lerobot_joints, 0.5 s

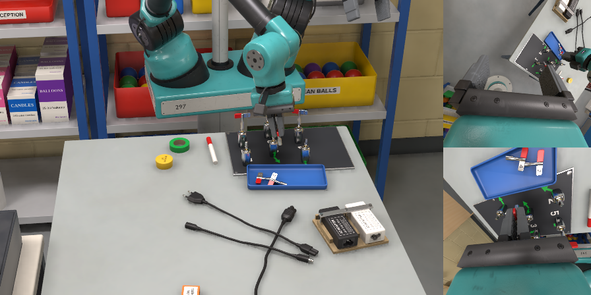R joints -25 44 90 -21 44 57, 682 -8 107, 16 15 -98, -31 -93 -19, 6. L joints -15 -4 131 -56 33 -105, 496 273 298, 59 3 -81, 33 -92 21, 94. Camera 2133 -446 1006, -83 17 -53, 21 98 0
{"right_j1.pos": -25.0, "right_j2.pos": 43.9, "right_j3.pos": 90.2, "right_j4.pos": -20.8, "right_j5.pos": 44.0, "right_j6.pos": 56.9, "right_grip.pos": 6, "left_j1.pos": -15.1, "left_j2.pos": -3.6, "left_j3.pos": 130.6, "left_j4.pos": -56.2, "left_j5.pos": 32.7, "left_j6.pos": -104.7, "left_grip.pos": 100}

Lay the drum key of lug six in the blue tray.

{"right_j1.pos": -20.0, "right_j2.pos": 46.6, "right_j3.pos": 96.3, "right_j4.pos": -22.8, "right_j5.pos": 18.0, "right_j6.pos": 89.4, "right_grip.pos": 0, "left_j1.pos": -15.1, "left_j2.pos": -3.6, "left_j3.pos": 130.6, "left_j4.pos": -56.2, "left_j5.pos": 32.8, "left_j6.pos": -104.7, "left_grip.pos": 100}
